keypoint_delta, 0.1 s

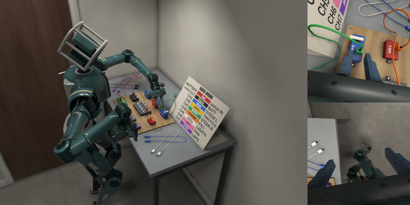R -145 904 935, -1 100 1, -76 0 -65, 110. L 48 1033 1441, 29 74 -61, -90 0 -43, 25. Base. Camera 1109, 0 57 82, 100 1 0

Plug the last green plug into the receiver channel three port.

R500500500 L491476522499502503499502503 B500500500
